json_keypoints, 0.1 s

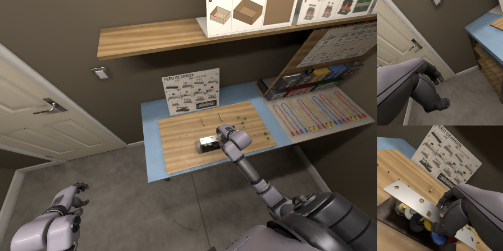R 391 -360 137, 1 -1 -100, 97 -25 2, 35, tips 15 20 125, 23 70 125, 5 70 125, -12 43 56, -28 40 51. L 441 389 206, 0 0 -100, -100 0 0, 44, tips 15 -18 124, 23 -76 126, 5 -76 125, -13 -76 122, -34 -77 109. Base. Head -29 62. Camera 216 -32 871, 41 -23 -88, -49 -87 0
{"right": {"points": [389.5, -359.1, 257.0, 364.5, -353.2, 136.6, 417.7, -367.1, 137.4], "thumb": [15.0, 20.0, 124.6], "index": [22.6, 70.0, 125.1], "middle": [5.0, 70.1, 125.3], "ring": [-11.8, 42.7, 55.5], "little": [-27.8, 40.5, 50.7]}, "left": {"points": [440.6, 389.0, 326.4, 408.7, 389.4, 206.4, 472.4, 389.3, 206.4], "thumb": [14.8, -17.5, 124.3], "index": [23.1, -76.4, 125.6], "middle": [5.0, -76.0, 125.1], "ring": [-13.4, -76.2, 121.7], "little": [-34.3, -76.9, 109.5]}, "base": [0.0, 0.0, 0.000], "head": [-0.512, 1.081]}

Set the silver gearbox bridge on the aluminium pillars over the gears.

{"right": {"points": [388.1, -359.5, 256.0, 370.2, -355.4, 135.7, 409.2, -365.7, 136.3], "thumb": [16.1, 36.7, 120.5], "index": [21.6, 61.7, 123.2], "middle": [5.0, 61.7, 122.4], "ring": [-11.5, 41.9, 56.1], "little": [-27.6, 40.6, 50.7]}, "left": {"points": [440.6, 389.1, 326.4, 408.6, 389.4, 206.4, 472.6, 389.4, 206.4], "thumb": [14.4, -16.9, 124.1], "index": [23.5, -76.4, 125.7], "ring": [-13.6, -76.0, 121.7], "little": [-34.7, -76.6, 109.5]}, "base": [-0.1, 0.0, 0.000], "head": [-0.510, 1.079]}
